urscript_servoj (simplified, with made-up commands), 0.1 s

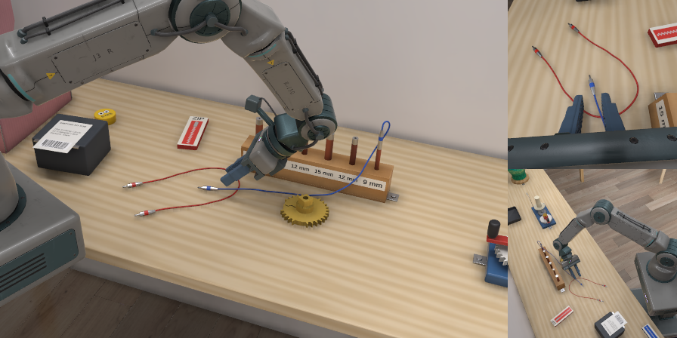R joints 33 64 15 82 15 71 32, 526 -89 47, -33 62 -71, 89 46 -1, 24. Torso joints 554. Base. Camera -204 -803 756, 62 55 -56, 68 -74 2
servoj([0.5676, 1.1221, 0.2607, 1.4353, 0.2577, 1.2359, 0.5537])
rq_move(199)
set_torso([0.554])
set_base([0.000, 0.000, 0.0000])

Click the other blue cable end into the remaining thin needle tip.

servoj([0.5635, 1.1277, 0.2612, 1.4413, 0.2587, 1.2222, 0.5523])
set_base([0.000, 0.000, 0.0001])
